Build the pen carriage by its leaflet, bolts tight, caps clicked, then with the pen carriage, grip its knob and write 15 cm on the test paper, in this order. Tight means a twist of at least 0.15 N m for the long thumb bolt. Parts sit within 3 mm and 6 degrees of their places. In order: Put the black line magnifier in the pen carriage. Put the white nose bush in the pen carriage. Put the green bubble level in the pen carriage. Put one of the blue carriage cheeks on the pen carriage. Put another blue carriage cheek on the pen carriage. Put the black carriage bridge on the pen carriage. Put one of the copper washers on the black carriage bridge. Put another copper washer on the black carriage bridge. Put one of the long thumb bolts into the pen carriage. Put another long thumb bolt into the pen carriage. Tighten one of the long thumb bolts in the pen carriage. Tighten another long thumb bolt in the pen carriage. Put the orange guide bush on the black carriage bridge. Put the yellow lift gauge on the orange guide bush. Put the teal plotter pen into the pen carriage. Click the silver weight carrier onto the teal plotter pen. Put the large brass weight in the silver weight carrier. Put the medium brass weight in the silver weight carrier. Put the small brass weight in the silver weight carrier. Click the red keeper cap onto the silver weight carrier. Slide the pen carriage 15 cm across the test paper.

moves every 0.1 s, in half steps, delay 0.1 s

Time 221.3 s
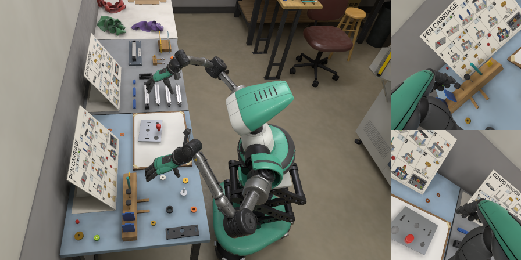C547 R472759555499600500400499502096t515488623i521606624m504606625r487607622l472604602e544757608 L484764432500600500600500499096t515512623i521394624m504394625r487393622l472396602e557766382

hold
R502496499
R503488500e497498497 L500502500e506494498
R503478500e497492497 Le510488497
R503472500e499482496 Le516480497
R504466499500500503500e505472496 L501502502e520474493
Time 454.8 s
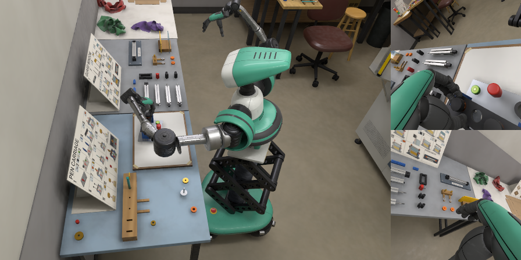C547 R542739672500600500408500539096t515488623i521606624m504606625r487607622l472604602e624749651 L454798550500600498458498409029t515475625i524432625m506431625r490459559l478460554e484752460

L503498500503392500500
L503498500503398500500m501500500r500500502l500500502
L503498500503402500500r500500502l500500503e518468466
L503498503503404500500r500500502l500500502
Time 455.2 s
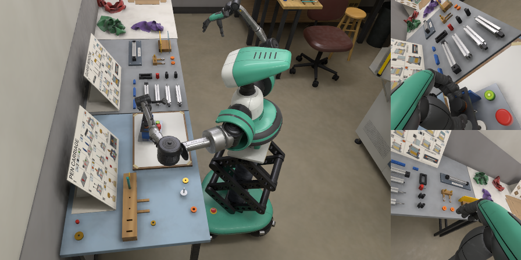C547 R542739672500600500408500539096t515488623i521606624m504606625r487607622l472604602e624749651 L454798550500600499521499402029t515475625i524432625m506431625r490460563l478460557e488748450

L504498502501404502500r500500502l501500502e500484506
L501500502500400500500r500500502
L500500500500396500500
L498498501500390500500l500501501
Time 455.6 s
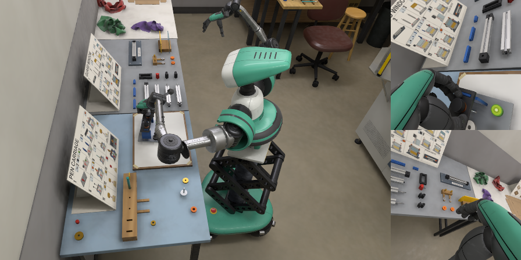C547 R542739672500600500408500539096t515488623i521606624m504606625r487607622l472604602e624749651 L454798550501600500578500438029t515475625i524432625m507431625r490460566l479460559e489745450

L500500503498384501500
L500500503497382500500t500499500m500501500e474482606
L500500500497398500500t500494500i500504500m500505500e483476598
L500498500497424500500m500505500
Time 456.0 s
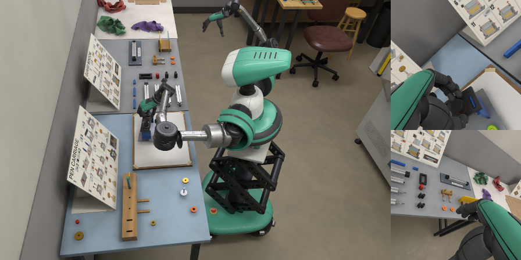C547 R542739672500600500408500539096t515488623i521606624m504606625r487607622l472604602e625749651 L454797551500600502598500518027t515474625i524432625m507432626r490460566l478461560e483741469

L502500499497454500500t500495500i500505500m500506500
L502498499497478500500t500499500i499500500m500501500
L500500497497502500500t501494498i499501499m499502498r500500499l500500499
L500500500497522500500t502488496i499504498m499505497r500500497l501500497
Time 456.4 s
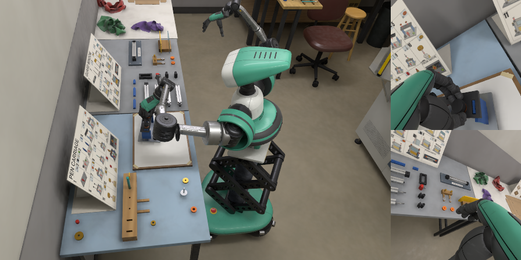C547 R542739672500600500408500539096t515488623i521606624m504606625r487607622l472604602e624749651 L454797551500600500593500537021t515471625i523435625m506436625r490460566l478461560e482741475

L500500500500550500500t502484495i499506498m499507497
L499498498500576500500m500506498r500500497l501499497e510502428
L500498497500586500500t501486496i500506499r500500497l501499497
L500498497501576502500t500486496
